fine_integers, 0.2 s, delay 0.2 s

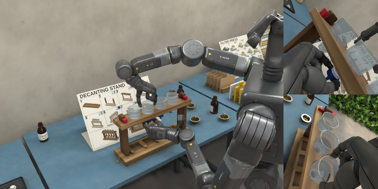R 508 -77 257, 0 0 -100, -75 -66 0, 37, tips 14 11 124, 15 80 126, 6 45 63, -10 43 56, -22 42 51. L 506 -71 167, 75 -66 0, -66 -75 0, 14, tips 15 -26 124, 15 -65 125, 7 -45 63, -10 -43 56, -22 -42 51. Base. Camera -20 986 910, 41 -79 -45, -89 -44 -4
50835,-7655,25662,28577,-13011,22,3657,1352,1102,12440,1496,8022,12567,640,4495,6269,-1022,4269,5614,-2213,4177,5090,50632,-7087,16686,18000,-6866,17978,1425,1485,-2579,12430,1492,-6531,12510,659,-4478,6258,-998,-4329,5570,-2192,-4213,5060,0,0,0

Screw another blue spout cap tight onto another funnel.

50766,-7657,26712,28572,-13019,20,4002,1349,849,12436,1500,8266,12564,638,4497,6260,-1039,4310,5644,-2181,4179,5088,50632,-7087,16707,18007,-6867,17982,0,1755,-4665,11827,1786,-4571,11816,660,-4483,6254,-1010,-4352,5558,-2154,-4214,5051,3,-2,2
